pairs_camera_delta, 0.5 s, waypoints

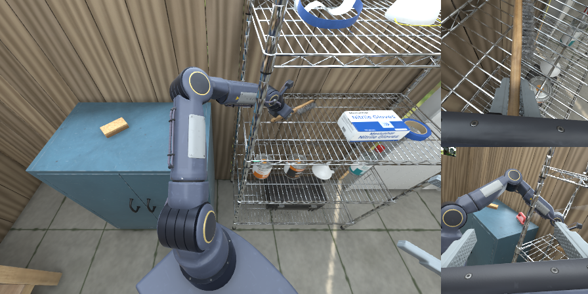R 315 103 279, -74 -48 47, 62 -76 19, 110. L 306 -154 844, 61 16 77, 50 68 -54, 14. Camera 647, 0 -62 -78

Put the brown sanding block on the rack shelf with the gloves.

R: position x=+0 y=+0 z=+0 rotation rx=+0.1 ry=+0.0 rz=+0.0 | L: position x=+1 y=+0 z=+0 grip=+28
